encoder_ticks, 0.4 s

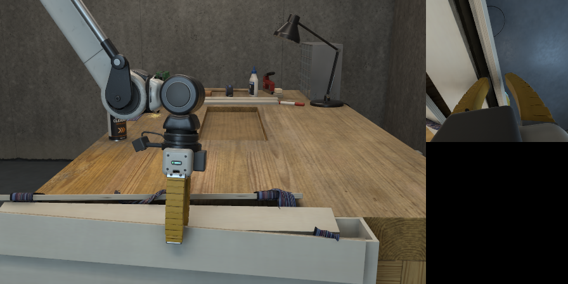R joints 7 58 146 -8 92 -5, 624 -115 107, -5 -14 -99, -3 -99 14, 39. Torso joints 151. Camera 723 -872 478, -4 97 -24, 100 4 0
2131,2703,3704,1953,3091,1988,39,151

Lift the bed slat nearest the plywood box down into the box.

2133,2714,3711,1953,3092,1987,35,151
